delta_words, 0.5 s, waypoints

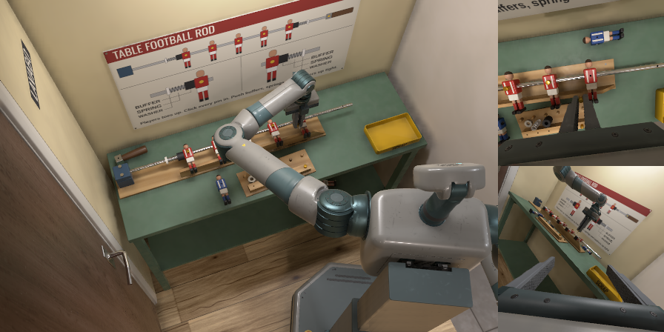R 592 1678 774, -73 12 67, 55 -48 68, 128. L 176 1661 1057, 1 100 -1, 94 0 33, 12. Base. Camera 1791, -1 89 46, 100 1 0

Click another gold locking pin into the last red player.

R right 0 tipaway 0 L right 17 down 6 away 58 tipaway 1 close 11 B500500500
